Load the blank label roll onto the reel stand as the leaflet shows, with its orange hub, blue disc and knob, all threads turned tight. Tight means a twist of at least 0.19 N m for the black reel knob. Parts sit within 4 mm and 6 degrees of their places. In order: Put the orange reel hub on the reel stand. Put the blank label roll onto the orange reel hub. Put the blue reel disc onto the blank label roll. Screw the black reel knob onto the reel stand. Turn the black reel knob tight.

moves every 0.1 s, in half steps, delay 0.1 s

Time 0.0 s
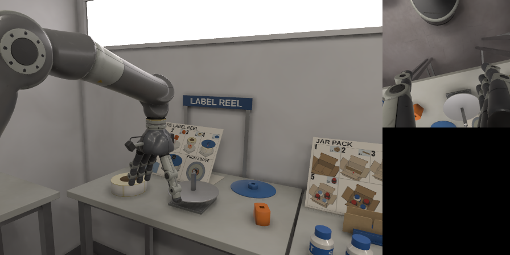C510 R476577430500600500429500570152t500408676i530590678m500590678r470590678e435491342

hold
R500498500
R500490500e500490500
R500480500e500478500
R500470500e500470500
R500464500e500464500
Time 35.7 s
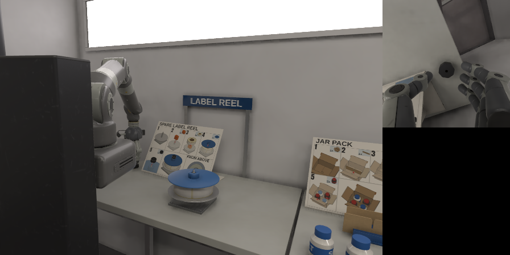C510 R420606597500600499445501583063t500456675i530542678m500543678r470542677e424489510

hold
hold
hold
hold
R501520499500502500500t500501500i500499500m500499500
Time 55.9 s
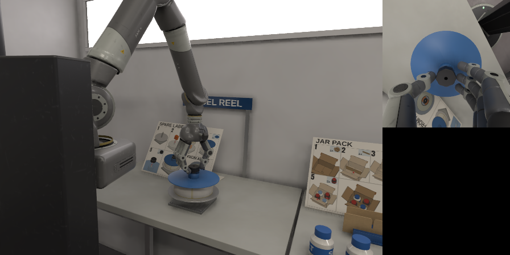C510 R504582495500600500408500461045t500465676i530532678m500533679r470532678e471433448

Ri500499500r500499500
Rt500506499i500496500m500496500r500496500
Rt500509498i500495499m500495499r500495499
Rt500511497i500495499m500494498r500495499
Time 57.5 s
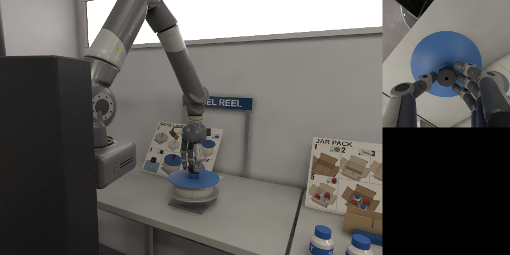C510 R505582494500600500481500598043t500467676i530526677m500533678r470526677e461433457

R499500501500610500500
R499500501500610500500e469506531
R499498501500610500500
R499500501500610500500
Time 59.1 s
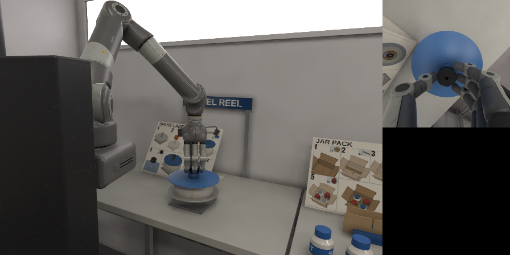C510 R504582495500600500496500400042t500467676i530525677m500533678r470526677e431447485

R499500499500608500500
R497500497500608500500
R497500497500606500500
R497500497500592500500
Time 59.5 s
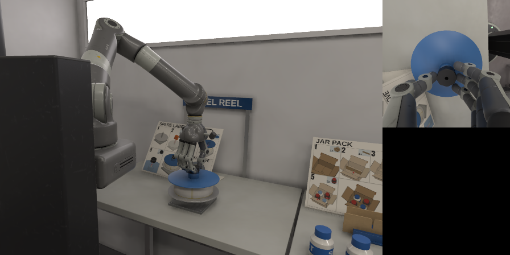C510 R505582495500600500423500436042t500467676i530525677m500533678r470526677e422458494

R497500497500574500500
R497500497500542500500
hold
hold
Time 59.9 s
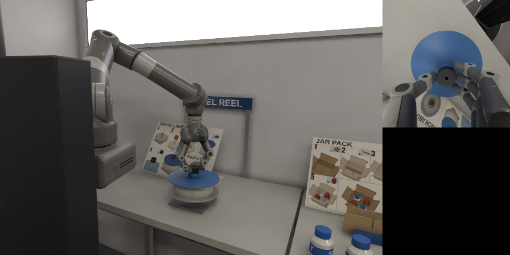C510 R505582495501600500403501476042t500467676i530525677m500533678r470526677e417467500

Rt500507498m500494499
Rt500502500m500498500
Rt500499500i500501500m500501500r500501500
R497500500499492501500t500498500i500503500m500502500r500503500
R499500499499466501500t500497500i500504500m500504500r500504500
R499500499500438500500t500496500i500505500m500505500r500505500
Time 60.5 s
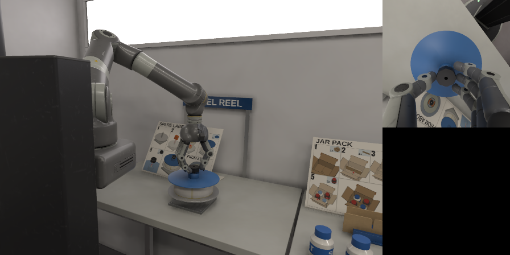C510 R504582495500600500403500474046t500464676i530526677m500534678r470526677e417467499

R500500497500414500500t500493500i500511501m500505500r500510501
R500500500500398500500t500496500m500503500r500509501
R500500500500392500500i500508501
R500500500500392500500r500503500
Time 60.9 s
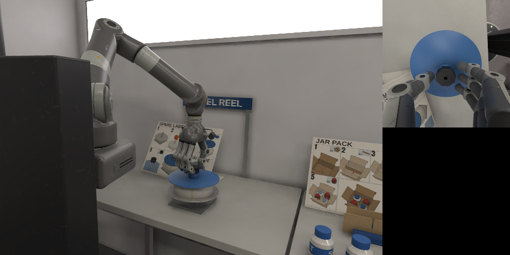C510 R504582495500600500437500423056t500459676i530535678m500539678r470536678e423457494

R500498500500392500500
R500498500500392500500r500501500
R500500500500394500500
R500500500500392500500
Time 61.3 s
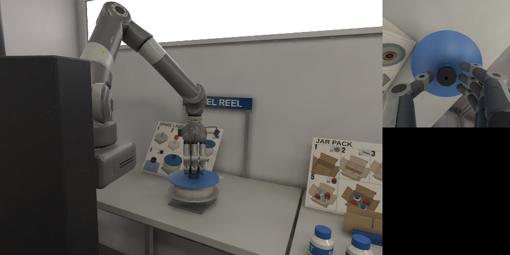C510 R504582495500600500516500401057t500459676i530539678m500539678r470538678e432446484

R500498500500392500500
R501498499500394500500
R501500499500394500500
R500500500500392500500
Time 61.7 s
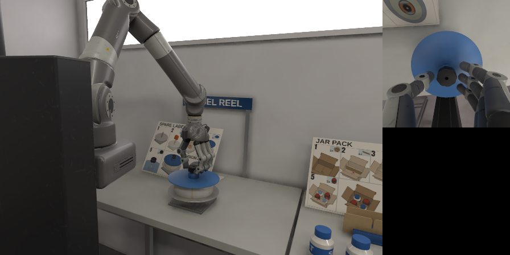C510 R504582495500600500584500446057t500459676i530539678m500539678r470538678e441439476

R500498500500392500500
R499498499500394500500
R499500499499394501500
R500500500499394501500
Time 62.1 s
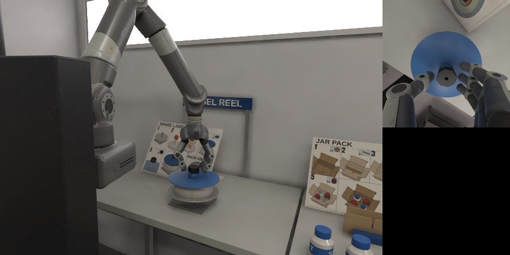C510 R504582495500600500597499526057t500459676i530539678m500539678r470538678e449435468

R501500501500392500500
R500500500500392500500
R499500499500394500500
R500500500500394500500
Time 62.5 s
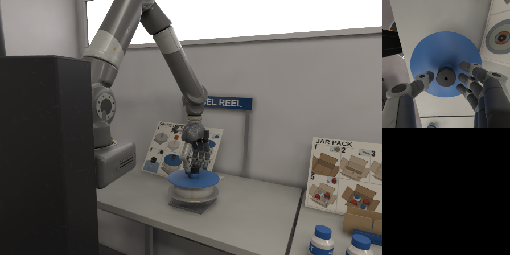C510 R504582495500600500545500589057t500459676i530539678m500539678r470538678e456433462

R500500500500392500500
R500500500499392501500
R500500500499394501500e520498483
R500500500500394500500
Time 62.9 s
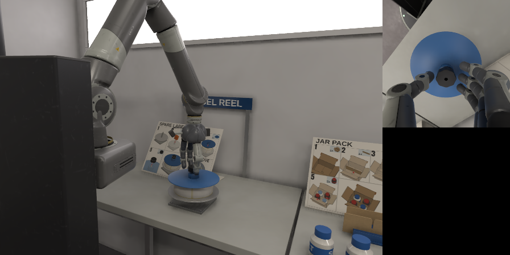C510 R504582495500600500463500593057t500459676i530539678m500539678r470538678e462433457

R500500500500392500500
R501500499500392500500
R501500499500394500500
R500500500500396500500
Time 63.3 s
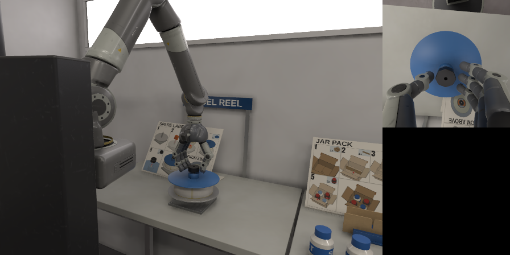C510 R504582495500600500406500535057t500459676i530539678m500539678r470538678e466432452

R499500501500408500500
R500500500500426500500t500505500i500495500m500495500r500496501
R500500500500458500500t500512500i500488500m500488500r500489501
Rt500504499i500498499m500497499r500498499
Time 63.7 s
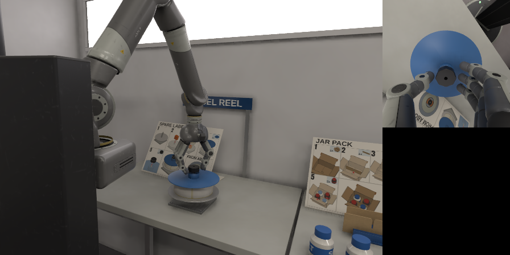C510 R504582495501600500406501466055t500460676i530538678m500538679r470538678e471433448

Rt500503500i500497500m500497500r500497500
Rt500503499i500499499m500498499r500498499
Rt500508498i500495499m500495499r500494499
Rt500513497i500493499m500493499r500493499
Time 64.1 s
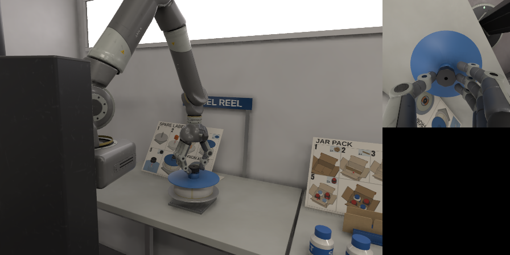C510 R504582495501600500408500461044t500465676i530532678m500532678r470532678e471433448

Rt500514496i500493499m500492498r500493499
R499498499500506500500
R497498497500530500500m500490498r500497499
R496498499500562500500t500512497i500498500
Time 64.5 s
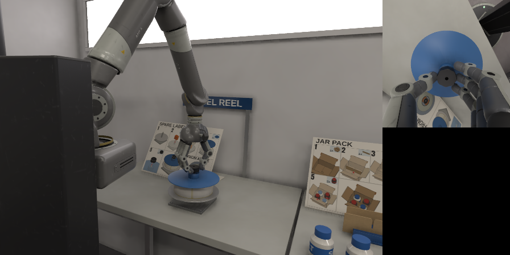C510 R505582495501600500407500463041t500468676i530525677m500532678r470524677e471433448

R496498499500590500500e477498520
R496498499500606500500r500499500
R496500499500614500500
R497500500500616500500
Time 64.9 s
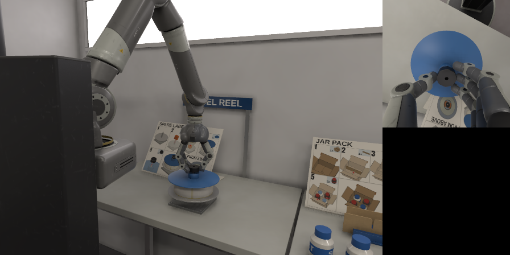C510 R505582495500600500403500523041t500468676i530523677m500532678r470523676e467432451

R497498500500616500500
R496498501500614500500
R496500501500614500500e470502527
R496500501500614500500
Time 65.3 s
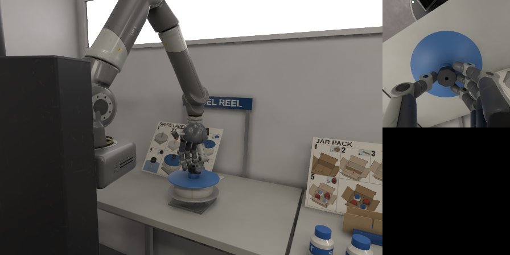C510 R505582494500600500456500590041t500468676i530523677m500532678r470523676e462433456

R497498503500614500500
R499500501500616500500
R499500501500616500500
R499498501500614500500
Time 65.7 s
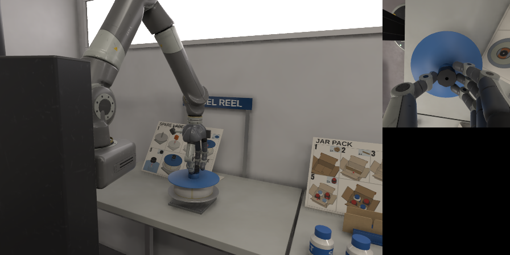C510 R504583494500600500541500591041t500469676i530523677m500533678r470522676e457433462

R500500503500614500500e464510532
R500500503500614500500
R500498503500614500500
R501500501500614500500t500510497i500501500r500501500
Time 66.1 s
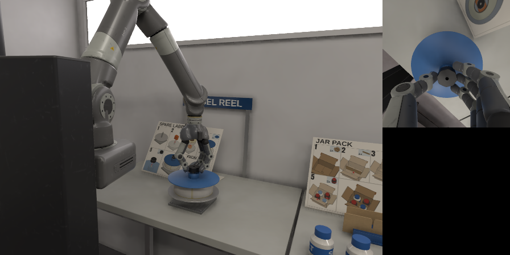C510 R504583494500600500596500527041t500469676i530523677m500533678r470522676e449435468

R503500500500614500500t500509497
R503500500500612500500
R501500499500612500500
R501500499500614500500
